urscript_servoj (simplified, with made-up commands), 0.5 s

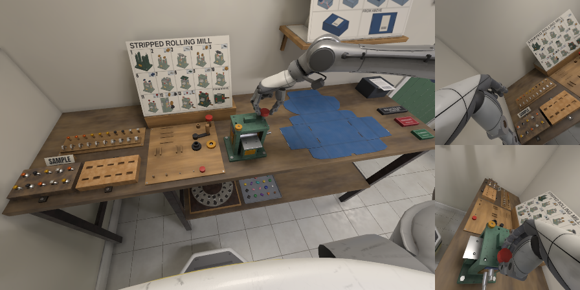R joints 73 82 -72 120 106 -46 -18, 572 -256 200, -1 -1 -100, 39 92 -1, 26, tips 15 29 134, 26 71 136, 7 71 135, -11 47 60. L joints -1 89 47 122 95 -98 32, 434 517 445, 0 0 -100, -100 0 0, 104, tips 9 10 133, 25 -112 135, 6 -113 135, -11 -113 131. Torso joints 716. Base. Head -9 51. Camera 128 -11 600, 61 -10 -78, -16 -99 0
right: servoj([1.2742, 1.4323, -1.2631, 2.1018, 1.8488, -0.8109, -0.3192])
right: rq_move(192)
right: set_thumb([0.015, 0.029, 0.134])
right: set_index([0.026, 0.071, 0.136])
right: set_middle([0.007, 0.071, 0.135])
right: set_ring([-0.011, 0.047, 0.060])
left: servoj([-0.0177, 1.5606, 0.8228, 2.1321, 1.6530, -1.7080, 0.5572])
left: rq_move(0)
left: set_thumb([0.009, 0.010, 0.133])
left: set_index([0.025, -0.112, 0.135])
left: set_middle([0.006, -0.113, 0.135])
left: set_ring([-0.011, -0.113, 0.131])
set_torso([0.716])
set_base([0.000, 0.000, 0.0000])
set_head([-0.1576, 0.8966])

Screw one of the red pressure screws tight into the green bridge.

right: servoj([1.1843, 1.4301, -1.3051, 2.3667, 0.8931, -1.0355, 1.1987])
right: rq_move(228)
right: set_thumb([0.016, 0.052, 0.127])
right: set_index([0.024, 0.060, 0.132])
right: set_middle([0.006, 0.060, 0.131])
left: servoj([-0.0177, 1.5606, 0.8215, 2.1314, 1.6517, -1.7068, 0.5563])
set_base([0.000, 0.000, -0.0003])
